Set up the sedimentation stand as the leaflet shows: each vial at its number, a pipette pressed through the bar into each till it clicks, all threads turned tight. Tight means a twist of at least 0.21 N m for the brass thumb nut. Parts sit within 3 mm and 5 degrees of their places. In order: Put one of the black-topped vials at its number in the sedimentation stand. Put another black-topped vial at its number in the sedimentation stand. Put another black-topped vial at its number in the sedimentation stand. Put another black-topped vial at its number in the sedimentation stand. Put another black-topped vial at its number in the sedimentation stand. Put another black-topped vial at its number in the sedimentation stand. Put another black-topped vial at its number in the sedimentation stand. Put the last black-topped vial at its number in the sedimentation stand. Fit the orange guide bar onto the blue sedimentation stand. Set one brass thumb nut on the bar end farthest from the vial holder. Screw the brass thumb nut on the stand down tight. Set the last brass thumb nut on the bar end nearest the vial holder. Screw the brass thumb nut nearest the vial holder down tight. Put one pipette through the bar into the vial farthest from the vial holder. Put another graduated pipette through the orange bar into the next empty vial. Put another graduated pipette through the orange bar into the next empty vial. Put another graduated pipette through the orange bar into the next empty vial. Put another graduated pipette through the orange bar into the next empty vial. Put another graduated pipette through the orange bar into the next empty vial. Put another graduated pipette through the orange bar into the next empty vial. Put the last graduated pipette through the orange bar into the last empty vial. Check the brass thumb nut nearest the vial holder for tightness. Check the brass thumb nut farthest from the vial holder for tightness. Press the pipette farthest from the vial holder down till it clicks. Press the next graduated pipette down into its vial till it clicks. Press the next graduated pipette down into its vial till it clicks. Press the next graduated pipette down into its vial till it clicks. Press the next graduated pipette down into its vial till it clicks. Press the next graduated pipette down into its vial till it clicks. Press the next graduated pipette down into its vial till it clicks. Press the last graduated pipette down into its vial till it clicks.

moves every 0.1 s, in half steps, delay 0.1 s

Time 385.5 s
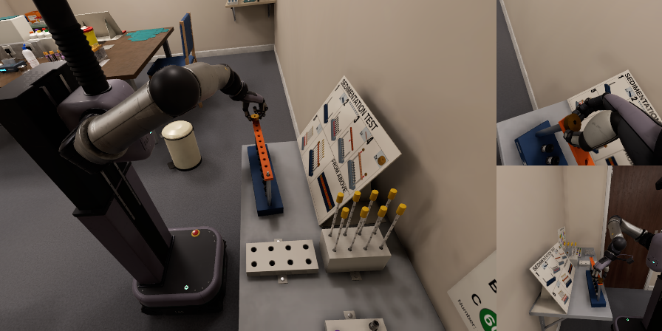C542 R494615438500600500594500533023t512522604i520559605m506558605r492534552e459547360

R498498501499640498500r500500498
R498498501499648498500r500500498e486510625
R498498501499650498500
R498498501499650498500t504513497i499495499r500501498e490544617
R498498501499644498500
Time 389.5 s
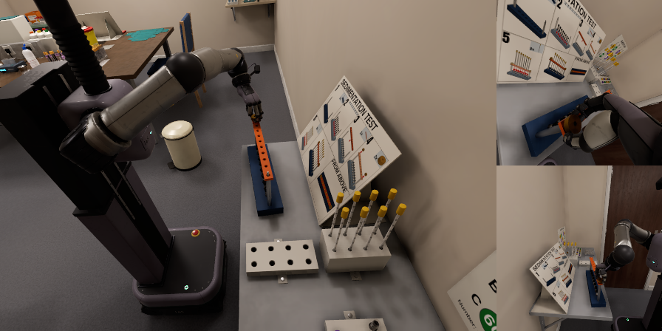C542 R494615438500600500557500418029t510518605i520560606m505559605r492534551e457551387

R497498500500344500500r500500501e513462378
R496498501500342500500t501500500r500500503
R496498501500342500500t502500500m500501500r500500503e514498364
R496498501500350500500t502506500i499495500m500496500r500500504
R497498500502388499500t502505499i499497499m500498499r500500502
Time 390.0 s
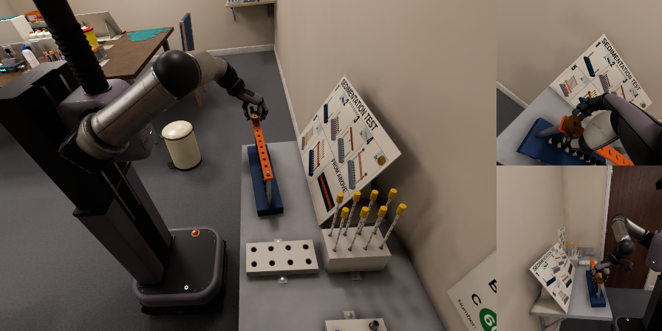C542 R494615438499600500600501505032t511516605i520561606m505561605r492534553e459547363

Rt501504500i500496500m500497500
Rt501502500
R497498503500500500500t500507498i500495499m500498499r500500499
R497498503500546500500t500510497i499493498m500496498r500500497e497492534
R498498501500592500500
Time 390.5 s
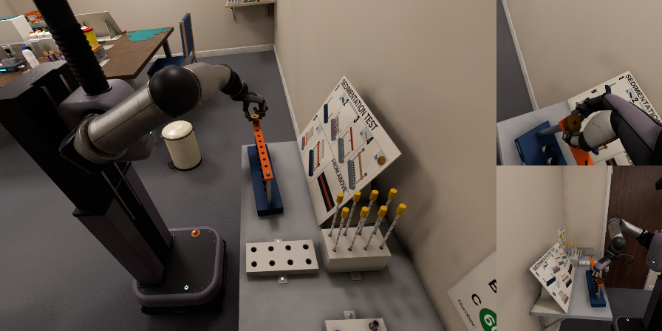C542 R494615438500600500591500542025t513521604i520559606m505558605r492534555e460548357

R498498501500628500500t501510498i499493498m500495499
R498498501499646498500t502508499i499494499m500497500r500500498e488496624
R497498500499652498500r500500498
R497498500499656498500r500500498e488532624
R497498500499656498500t503510498r500500498
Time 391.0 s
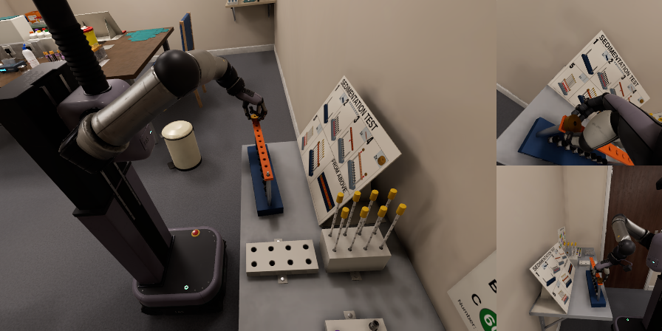C542 R494615438499600500592501460024t511521604i520557605m505556605r492534551e458547379

R496498501499648498500e488556605
R496498501499610498500t503512497r500501498
Rt504513497i499494499m500497499
Ri499493498m500496498r500501498
Rt503508498i499495498m500497499
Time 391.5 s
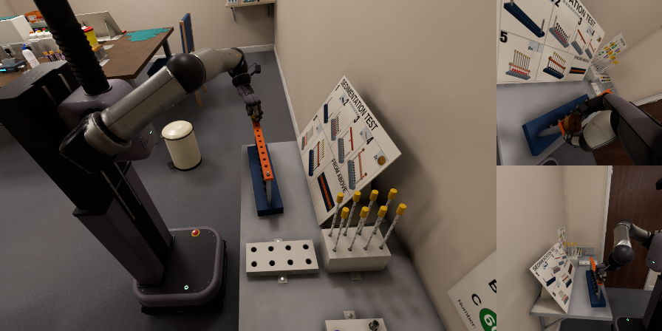C542 R494615438500600500538500408023t512521604i520558606m505557605r492535548e456555392

Rm500498499r500501499
Ri499495499
Rt502507499i499496500m500499500
R500498500500502500500t501502500i500499500m500499500
R500498500500496500500t500499500i500501500m500501500r500499500
R500498500500458500500t500498500i500502500m500502500
R500498500500410500500t500497500i500503500m500503500e507460441
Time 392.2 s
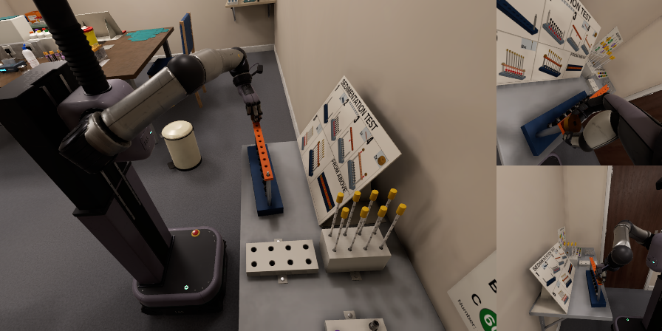C542 R494615438500600500537500407026t512520604i521559606m505557605r492535547e456555393

R499498498500372500500
R497498497500352500500e514454390
R496498498500344500500
R497498500500342500500e514482369
R496498501500340500500
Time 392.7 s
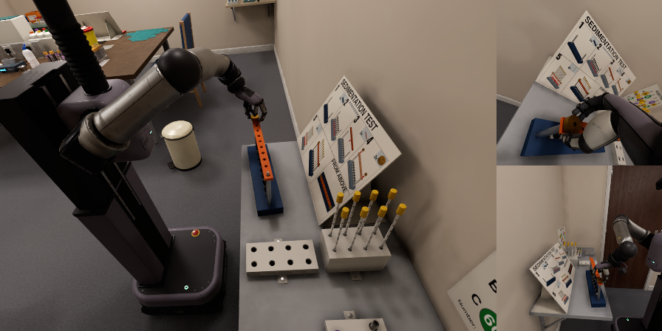C542 R494615438500600500593500464031t512517604i521561606m505560605r492535547e458547378

R496498501500348500500t501505500i499495500m500497500r500499508e514516372
R497498500500388497500i499497500m500499500
Rt501504500i500496500m500498500
Rt500503499i500498499
R497498503500500500500t500507498i500495499m500497499r500500499
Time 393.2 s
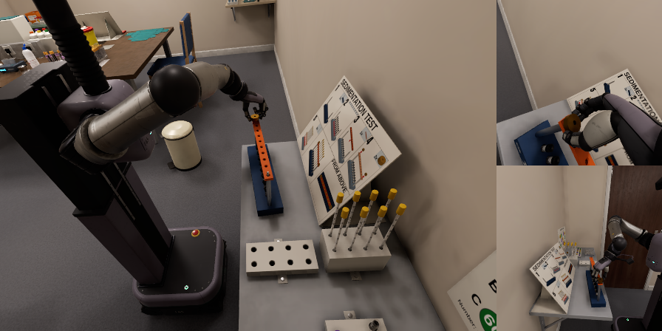C542 R494615438501600500591499541026t513520605i520559606m505558605r492534555e460548357

R497500503500542500500t500512497i499493498m500495498r500500497
R498498501500584500500e495486568
R498498501500616500500i499492498
R498498501500632500500t502511497m500495499r500500498
R498498501499638498500r500500498e487506617
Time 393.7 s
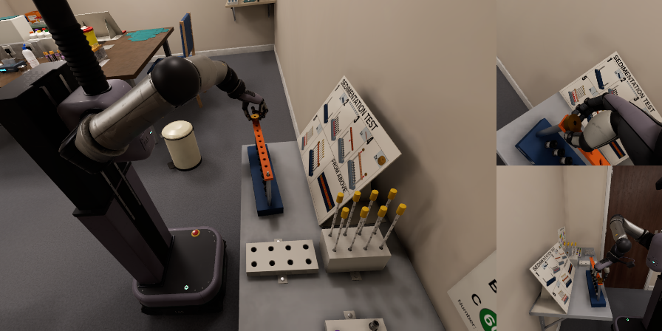C542 R494615438499600500600501494023t511522604i520558605m505557604r492534552e459546368

R498498501499642498500t504512497r500500498
R497498500499642498500e489536610
R497498500499636498500t503508498i499497499m500498499r500500499
R497498500499602498500t501503500i500499500m500499500
R498498501499556498500t499499500i500501500m500501500r500500501
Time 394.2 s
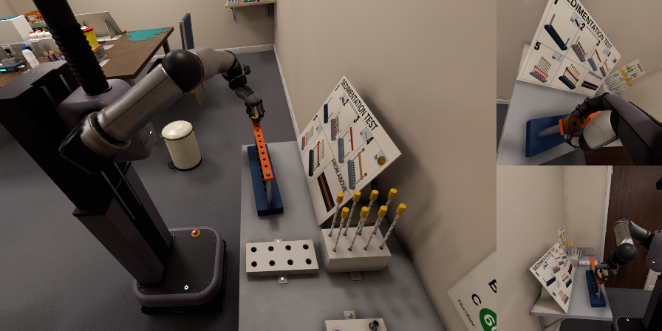C542 R494615438500600500559500419024t511520604i520557605m505556605r492534549e457552388

R497498500500492500500t500498500i500502500m500502500e500498494
R497498500500438500500t500498500i500503500m500503500e507478457
R499498498500400500500
R499498498500382500500
R497498500500376500500m500501500e510470401
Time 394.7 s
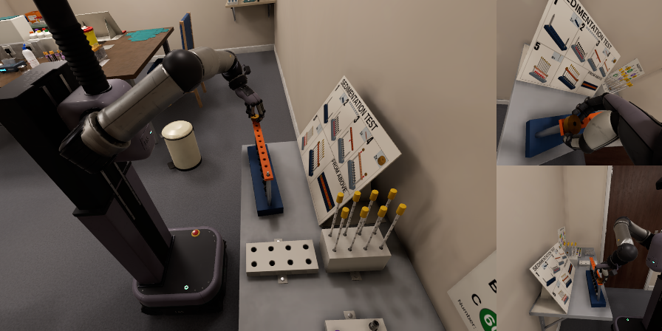C542 R494615438500600500580500441030t510518604i520560605m505560605r492534551e457548382

R497498500500374500500t501500500
R498498501500374500500m500501500r500500501
R498498501500380500500i500501500m500501500r500500503e512506395
R497498500502410499500t501500500r500500504
Rm500501500
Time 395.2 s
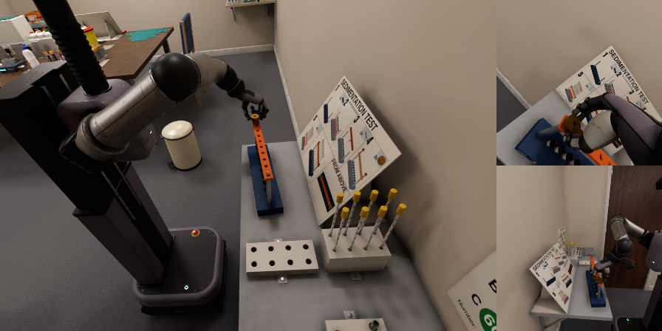C542 R494615438500600499600500509030t511518604i520561605m505561605r492534552e459546367

R498500501502476499500t501499500r500500502
R498500501500492500500
hold
hold
hold
R498498501500496500500
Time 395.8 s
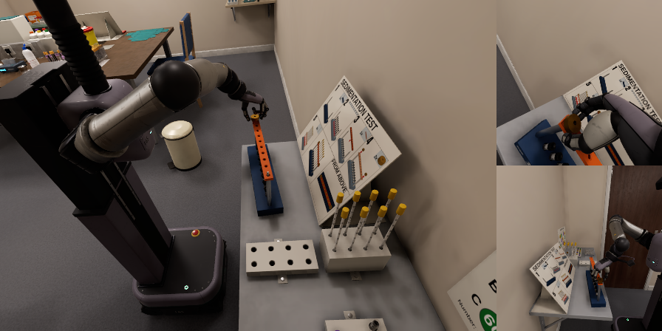C542 R494615438500600500597500525032t512517604i520561605m505561605r492534555e460547360

R498498504500494500500t500504500i499496500m500496500
Rt500510500i499495500m500490500
R497498503500496500500t500505500m500496500
Rt500499500i500499500m500501500
Rt501512497i499494499m500495498r500500499
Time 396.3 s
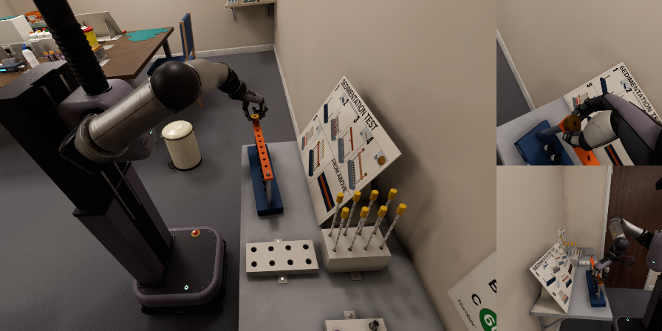C542 R494615438500600500596500528026t512520605i520559606m505559605r492534555e460547360

Rt503525491i499488496m499488495r500500498
R498500501500502500500t503529489i498485495m499485494
R498498501500514500500t502522492i499488496m500489495r500500498
R498498501500524500500t502523492i498487497m500488496r500500498
R498498501500524500500r500500498
Rr500500498
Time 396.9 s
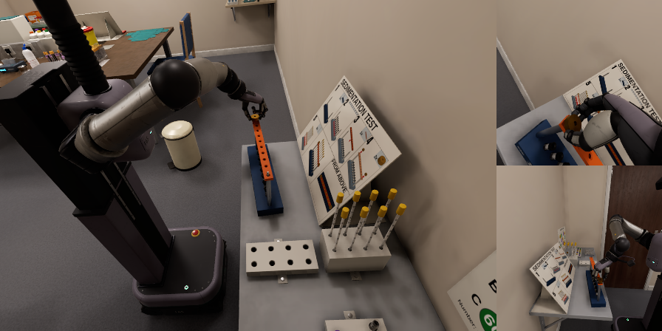C542 R494615438500600500598500520022t512523604i520557605m505557605r492534552e459547362

hold
Rt504523492m500488495r500500498
hold
hold
Rr500501498
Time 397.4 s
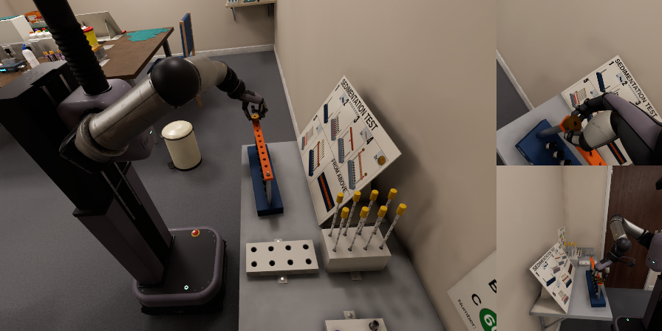C542 R494615438500600500599500517022t512522604i520557606m505557605r492534549e459546363

hold
hold
R497500500500512500500
R497500500500524500500r500501499
R497500500500534500500
R497498500500538500500
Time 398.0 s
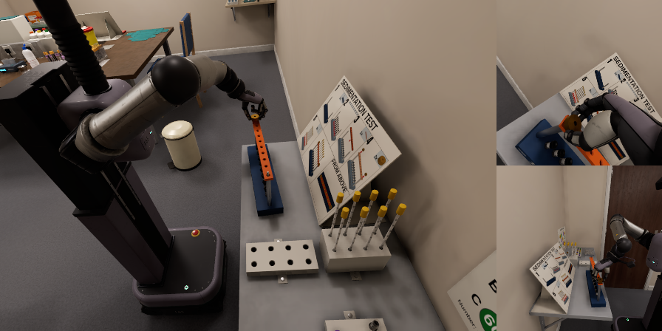C542 R494615438500600500600500508022t512522604i520557606m505557605r492535547e459546365

R497498500500540500500t504525491i498486496m500487495r500501500e497502534
R497498500500540500500t504528489i498485495m500486494
R497500500500540500500t504523492i498487496m500488496
R498498501500540500500
R498498501500540500500
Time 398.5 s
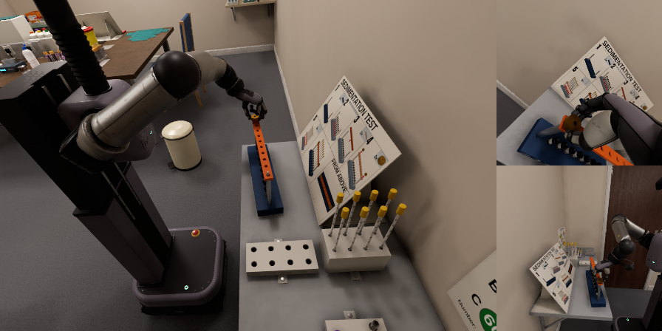C542 R494615438500600500598500482022t512522604i520557606m506557605r492536547e458546371

R497498500500540500500t503525491m499487495
R497500500500540500500t503523492m499488495
R497500500500540500500e499510533
R497500500500540500500
R497498500498538501500
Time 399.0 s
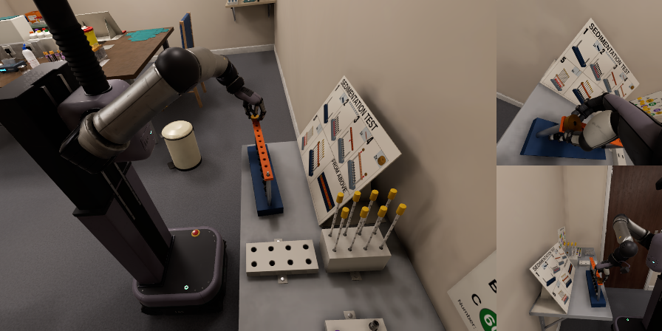C542 R494615438500600500591500460022t512522604i520557606m505556605r492536547e457546376

R497498500500528500500t503525491m500488495
Rt503524492
R497498500500508500500t503523492
Rt503525491
Rt503528489i498485495m499486494
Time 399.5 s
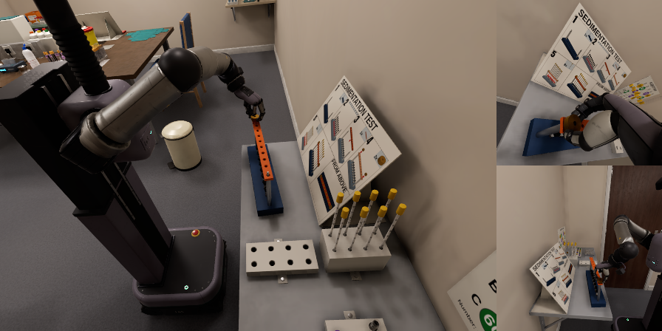C542 R494615438500600500584500446022t513522604i520557606m505556605r492536547e457548380

Rt503527489m499487494
R497498500499502498500t502523492i498487496m499489496
R497498500499512498500t503526490i498486495m500487495
R497498500500524500500t503525490m500488495
R497500500500532500500t503528489i498485495m500486494
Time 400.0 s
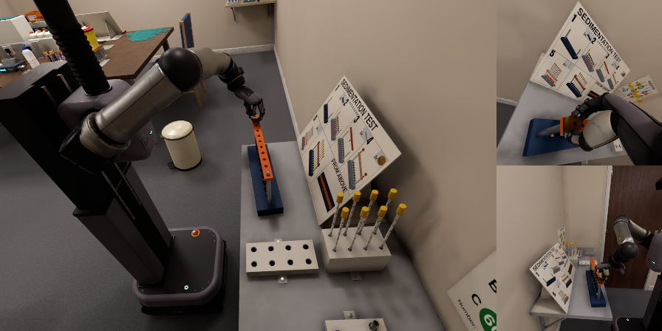C542 R494615438500600500582500443022t513522604i520557605m505556605r492536547e457548382

R497498500500538500500t503526490m500487495e501516526
R497498500500538500500t502523492i498487496m500489496
R497498500500540500500
R497498500500540500500
R497498500500540500500
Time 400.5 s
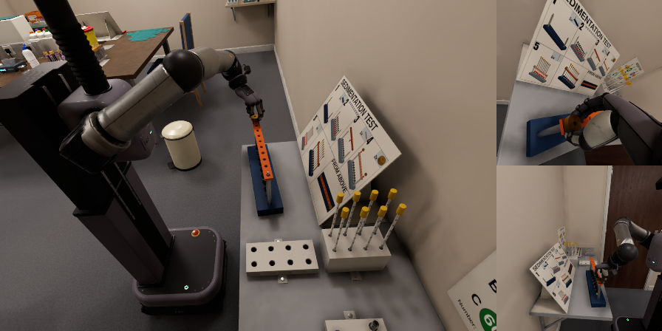C542 R494615438500600500565500424022t512522604i520557605m505557605r492536547e457551387

R497498500500540500500
R497498500500538500500t503526489i498486495m499487494
R497500500500528500500t503525491i498487496m499487495
Rt503523492m500488495
R496498498t504526490i498486496m500487495
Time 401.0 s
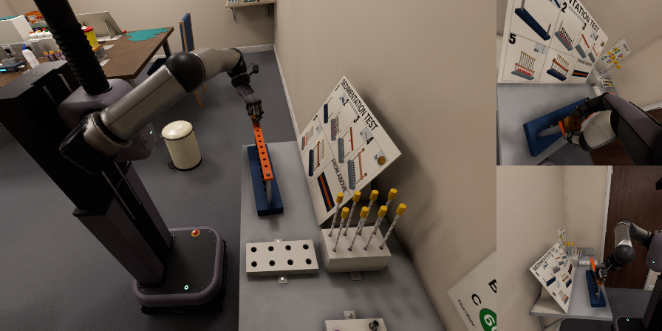C542 R494615438500600500547500412022t512522604i520557605m505556605r492536547e456553391

Rt504529488i498484495m500485494
Rt505532486i498483494m499484493
hold
Ri497483494
R497498500500494500500
R497498500500488500500t503525491i498487496m500488495
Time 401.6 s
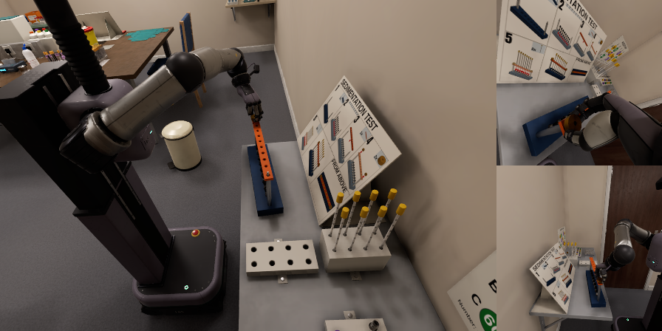C542 R494615438500600500547500412021t512523604i520557605m504556605r492536547e456553391

Rt501509498i500495499m500496499
R497498500500488500500t500499500i501501500m500501500
R497498500500462500500t499498500i500502500m500502500e506488474
R500500500500428500500t499497500i500503500m500503500
R499500498502400499500t499496500i500504500m500504500e511466424
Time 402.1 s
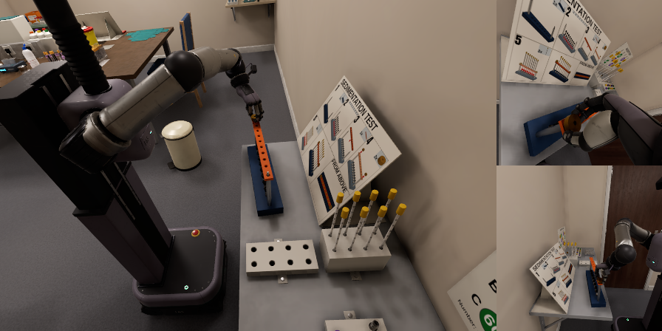C542 R494615438499600500561500421026t512520604i521560605m504558605r492536547e456551388

R499498498502384499500m500504500
R497498500500378500500t500497500i500501500m500502500r500500501e511472403
R497498500500376500500t500499500m501501500r500499504
R497498500500376500500i499499500e512496395
R497498500500382500500t501500500m501500500r500499504
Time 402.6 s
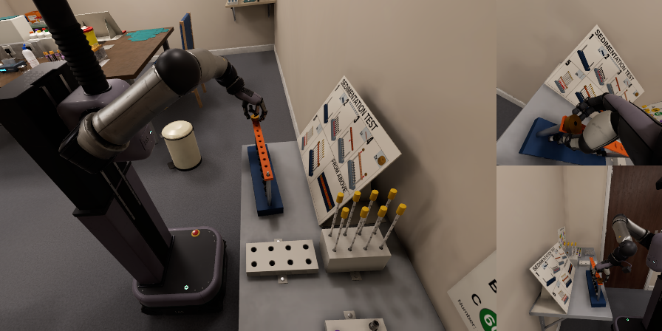C542 R494615438500600500599500487033t512517604i521562605m504562605r492536550e459546370

R497498500502412499500m501500500r500499504
Rr500499504
Rr500499503
R500498503500492500500
hold
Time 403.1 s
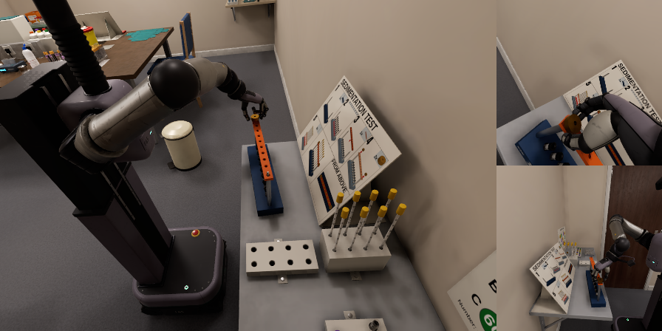C542 R494615438500600500597500525032t513516604i520561605m505562605r492534555e459547361

hold
hold
R499500498500528500500
R499500498500550500500e498496541
R497500500499550498500
R498500501499534498500
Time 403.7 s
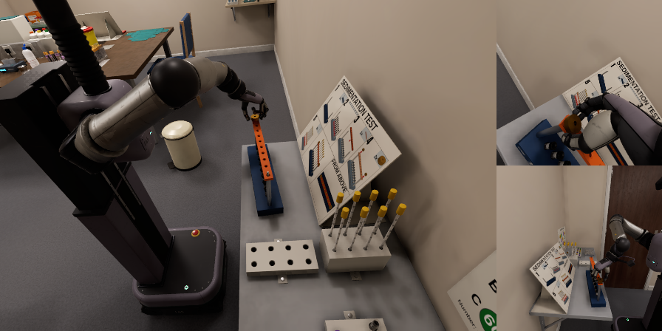C542 R494615438500600500599500512032t513516604i520561605m505562605r492534555e459546365

hold
hold
R499498498
Rt500504500i500495500m500496500
Rt500510500m500495500
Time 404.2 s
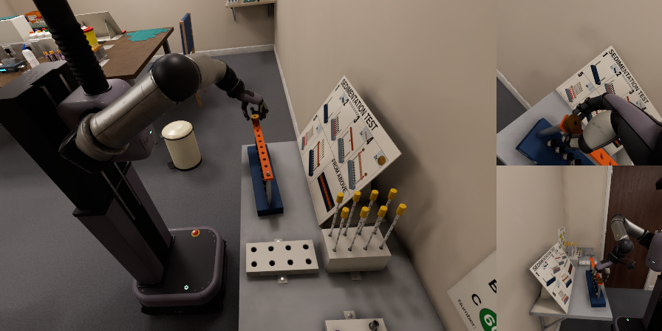C542 R494615438500600500600500502032t513516604i520561605m505562605r492534555e459546366

Rt500505500i500494500m500495500
Rt500505500i500499500m500495500
Rt500507498i499495499m500497499
Rt502520493i498488496m500491496r500500498
Rt503531487i498482494m499485493
Rt504533485i498481494m499484493r500500497
R498498501500502500500i497481494m499484493
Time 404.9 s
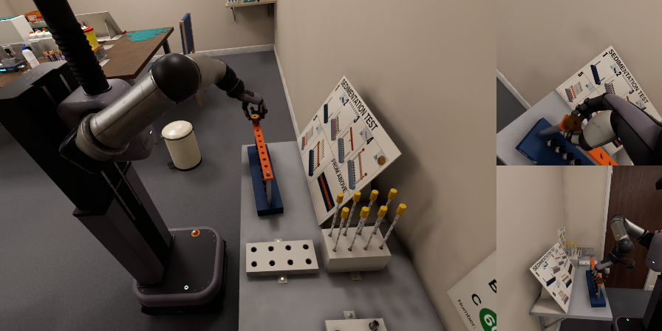C542 R494615438500600500600500502021t513523604i521557605m504556605r492534553e459546366

R498498501500514500500r500500498
R498498501500524500500t503532485i496481493r500500498
R500498500500524500500r500500498
hold
R499498498t505532485r500500498
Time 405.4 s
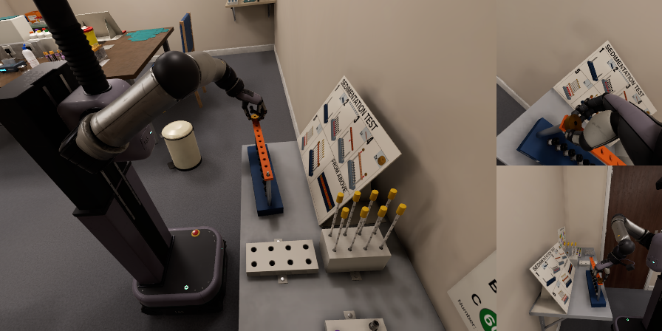C542 R494615438500600500600500491021t511523604i520557605m504556605r492534550e459546369

R499498498500504500500
hold
Rr500501498
hold
hold
R499498498500512500500
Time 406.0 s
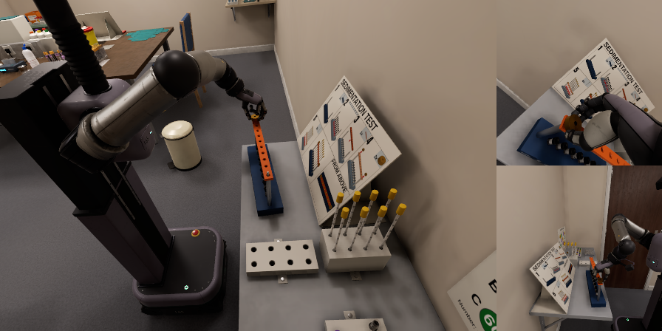C542 R494615438500600500599500490021t511523604i520557605m504556605r492535547e459546370

R499498498500524500500r500501500
R499498498500534500500e499506527
R499498498500538500500
R499498498500540500500
R499498498500540500500
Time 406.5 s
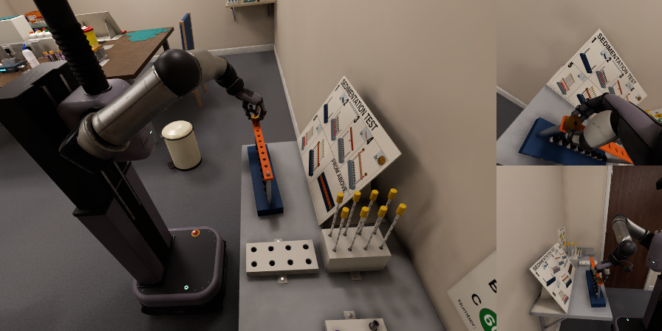C542 R494615438500600500596500471021t511523604i520557605m504556605r492536547e458546374

R499498498500540500500
R499498498500540500500
R497498497500542500500
R497498497500540500500t508533485
R497498497499530498500e500512524
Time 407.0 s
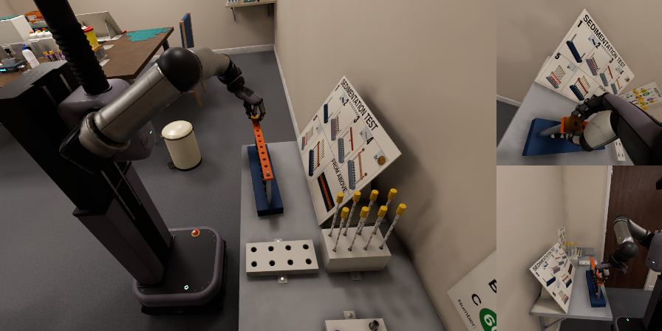C542 R494615438500600500585500448021t510523604i520557605m504556605r492536547e457547380

hold
hold
hold
hold
hold
R497498500500512500500
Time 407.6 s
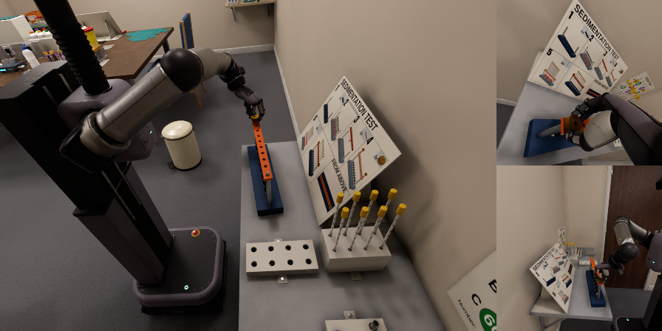C542 R494615438500600500581499441021t510523604i520557605m504556605r492536547e457549382

R497498500500524500500
R497498500500534500500
R497498500500538500500
R496498498500540500500t510533484i497481493
R496498498500542500500
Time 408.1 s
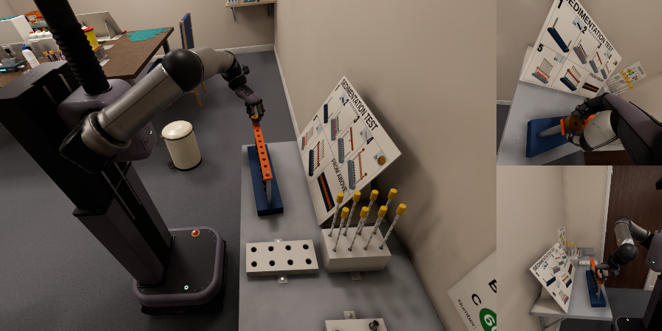C542 R494615439500600500571500429021t509523604i520556605m504556605r492536547e457550385

R496498498500542500500
R496498498500540500500e500522524
R496498498500530500500
hold
R496498498500492500500
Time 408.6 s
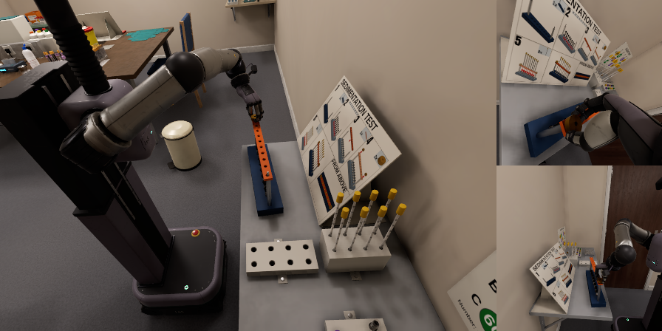C542 R494615439500600500552500415021t509523604i520556605m504557605r492536547e456553390

R496498498500488500500t512533484m501484493
hold
hold
hold
R497498500500484500500
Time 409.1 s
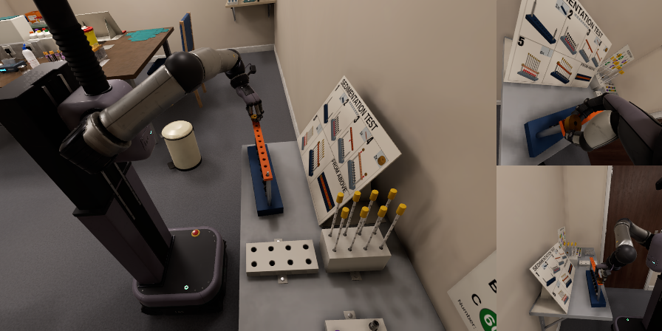C542 R494615438500600500556500417021t510523604i520557605m506557605r492536547e456552389

R497496500502472499500t509526490i498485495m499488495
R497496500503472500500t503509498i499495499m500496499
R497496500503476500500t499499500i500501500m500501500
R500498500500454500500t498498500i499502500m501502500
R500498500500418500500t498497500i500503500m500503500e506474439
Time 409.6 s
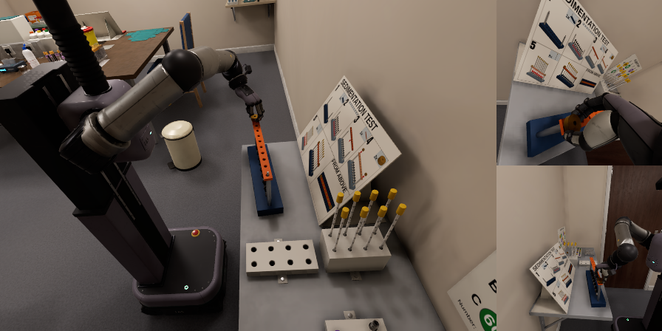C542 R494615438500600501567500426024t512521605i521558606m505558605r492536547e456550386

R500498500500386500500t499496500i500503500m500504500
R497498500500368500500t500495500i500503500m500505500r500499504e514478393
R497498500500362500500t501497500i500501500m500502500
R497498500500366500500t502499500r500499504
R497498500500400500500r500499504e509508413
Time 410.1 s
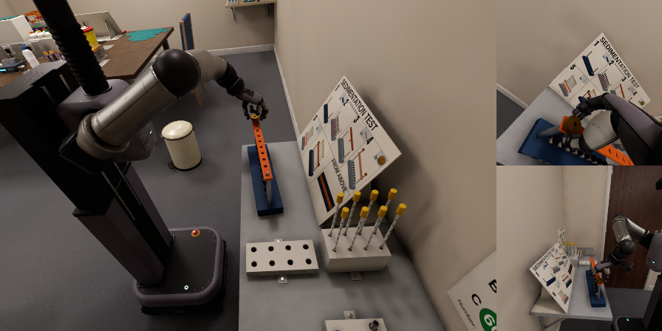C542 R494615438499600500600501499034t511516605i520562606m505563605r492535551e459545367

Rt501501500m500499500r500499504
hold
Rr500500502
hold
hold
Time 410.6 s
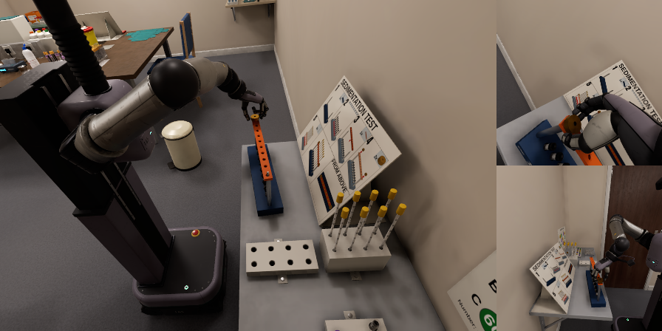C542 R494615438500600500597500525032t512517605i520561606m505562605r492534555e459547361

R499500498500498500500
R499502498t500504500i500495500m500496500
Rt500505500i500494500m500495500
Rt500505500i500494500m500495500
Rt500505500i499499500m500499500
Rt501506499i499495499m500497499
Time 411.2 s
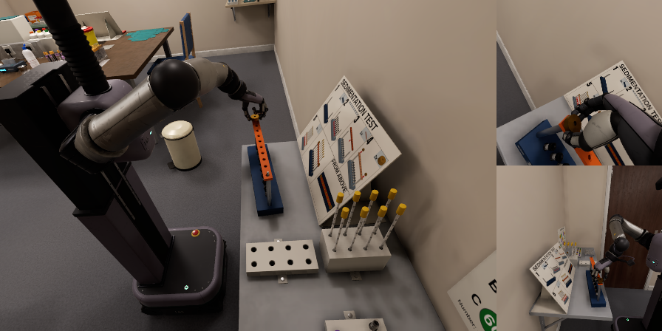C542 R494615438500600500597500526025t513521605i520558606m505559606r492534555e459547360

Rt502519494i498489496m499491496r500500498
Rt503530487i498482493m499484493
Rt504532485i497481493m499483493r500500497
Rt504532485i497481493
Rr500500498
R500498500500502500500r500500498
Rt503532486r500500498
hold
Rr500500498
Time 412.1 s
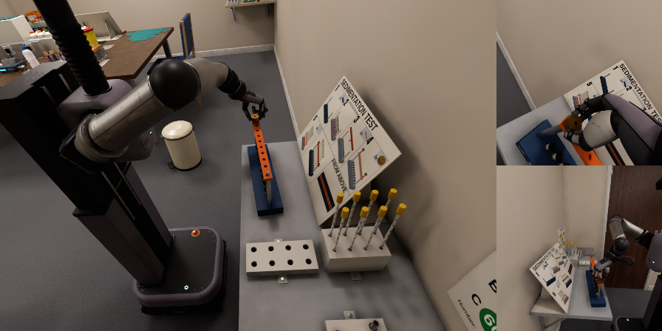C542 R494615438499600500597500525021t512523604i520557605m504556605r492534550e459547361

hold
hold
Rr500501498
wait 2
R498498501500510500500
R497498500500522500500r499501499
R497498500500530500500
R499498498499534498500
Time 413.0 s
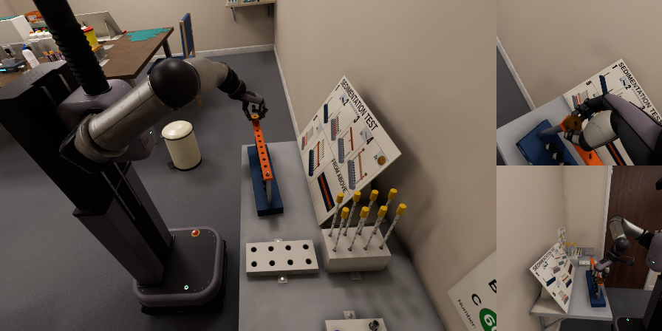C542 R494615438499600500598501522021t512523604i520557605m504556605r492535547e459547362

R499498498499536498500
R499498498500538500500e499500530
R499498498500538500500
R497498497500536500500
R499498496500528500500t510532486i497482494m500483493
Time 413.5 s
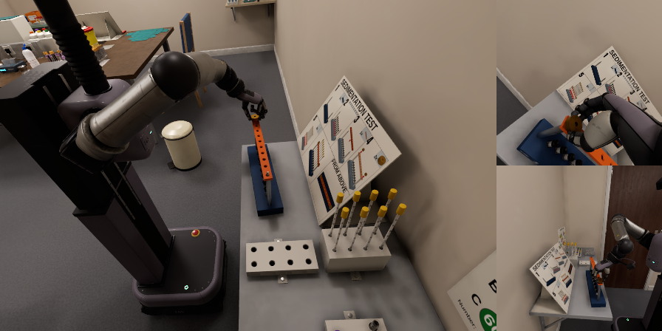C542 R494615439500600500600500497020t506523604i520555605m504557605r491536547e458546369

hold
Rt513532485i497483494
hold
Rt514532485
hold
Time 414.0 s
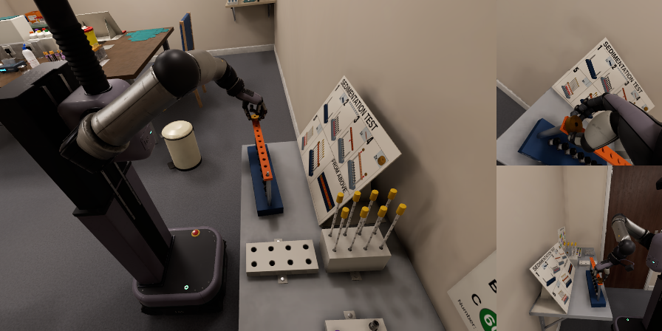C542 R494615439500600500599500488020t506524603i522554605m505557605r491536547e458546370

Rt512525491i496487496m500486495
R499498498t504509498i498496499m500495499
Rt500499500i500501500m500501500
Rt500498500i500502500m499502500
Rt500501500i500500499m499500500
R497500500500502500500t501500500i500500499m500501500
R497500500500496500500t501494500i500504500m500505500r500500501
R497500500500458500500t504494500i499505500r500499504
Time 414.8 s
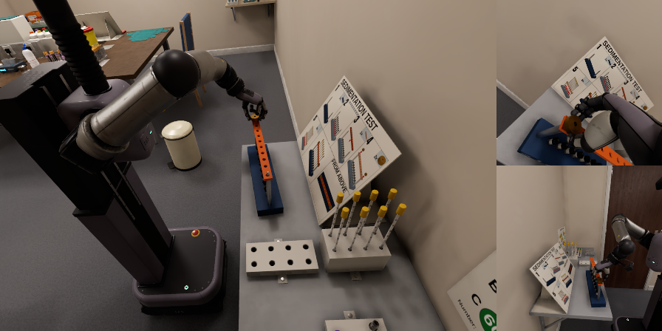C542 R494615438500600500599500487025t505521604i522557605m505559606r491536547e458546370

R497498500500422500500t506495500i498505500m500503499r500499505e509510431
R499498498500422500500t505499500i498502500m500499499
R499498498500446500500t503501501r501499504
Rr501499504
Rt501501500
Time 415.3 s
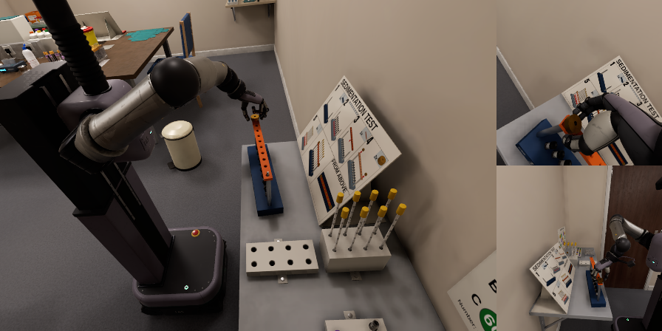C542 R494615438500600500597500523033t511516604i520562605m505562605r491534552e459547361

Rt501501500
Rr500500501
R498496501
R500482497
R502464490
R509452458
